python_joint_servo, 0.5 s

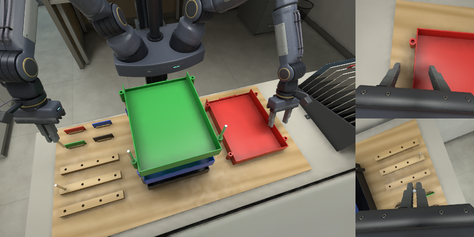R joints 12 21 -11 89 -16 42 0, 524 -432 232, 34 -9 -94, -27 -96 0, 6. L joints 22 44 0 84 -18 22 -12, 600 392 81, 42 0 -91, 0 -100 0, 60. Torso joints 587. Base. Camera 861 -148 749, -50 17 -85, 28 96 3
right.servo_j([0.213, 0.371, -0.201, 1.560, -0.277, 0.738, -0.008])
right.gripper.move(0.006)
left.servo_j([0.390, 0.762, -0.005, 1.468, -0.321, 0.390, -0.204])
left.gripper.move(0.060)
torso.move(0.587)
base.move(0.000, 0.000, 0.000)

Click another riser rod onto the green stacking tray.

right.servo_j([0.007, 0.146, -0.142, 1.718, -0.384, 0.895, 0.116])
right.gripper.move(0.000)
